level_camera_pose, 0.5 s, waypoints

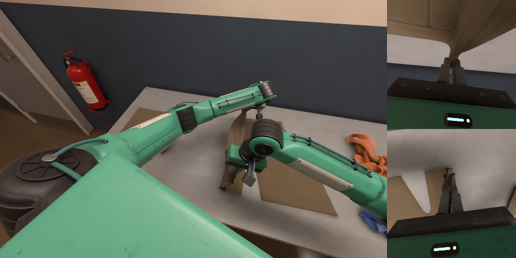R 143 488 225, -17 99 3, -97 -17 19, 4. L 294 545 622, -6 87 48, -98 -14 13, 9. Base. Head 32 49. Camera 1445, 0 76 66, 100 0 0
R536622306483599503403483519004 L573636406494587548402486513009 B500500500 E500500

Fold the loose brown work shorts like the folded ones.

R537622306483598503403483519000 L575636405494587548402486513006 B531406500
